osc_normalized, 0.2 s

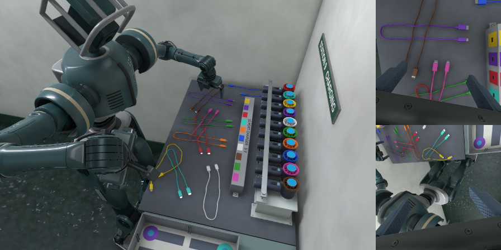R 356 -313 470, -28 52 -81, 14 -81 -57, 110. L 307 455 134, 4 30 -95, 99 -13 0, 110. Base. Camera 680 -649 1012, -30 65 -69, 91 41 -1

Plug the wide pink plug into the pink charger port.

[0.000, 0.000, 0.000, 0.000, 0.000, 0.000, -1.00, 0.005, -0.031, -0.041, 0.007, -0.011, 0.046, -1.00, 0.000, 0.000, 0.000]
